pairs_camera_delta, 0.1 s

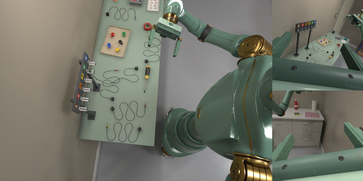R 113 -177 780, -26 94 -23, -92 -31 -25, 110. L 79 372 569, -47 -82 33, 88 -45 14, 110. Base. Camera 2043, 0 -30 -95

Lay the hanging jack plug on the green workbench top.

R: position x=+1 y=+0 z=-1 rotation rx=+0.0 ry=+0.0 rz=+0.1 | L: position x=+1 y=+0 z=+0 | base forward=+5 left=+42 turn_left=+3.5
